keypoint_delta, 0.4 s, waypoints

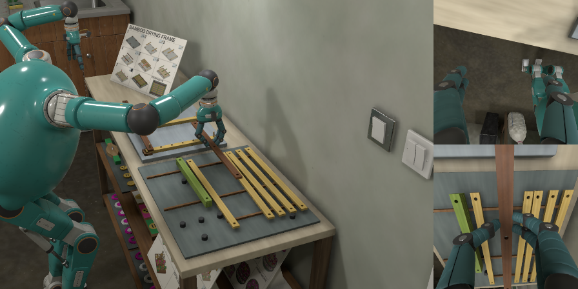R -20 852 1563, 4 100 1, 91 -4 41, 16, tips 0 -16 145, 12 17 146, -12 16 146. L -631 768 2163, 0 100 0, 51 0 -86, 126, tips 0 75 145, 12 -74 147, -12 -74 147. Base. Camera 958, 0 48 88, 100 0 0

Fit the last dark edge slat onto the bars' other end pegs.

R470500643514499505487501493t500526486i500479491m500479490 L500500500500499500500500500 B500500500
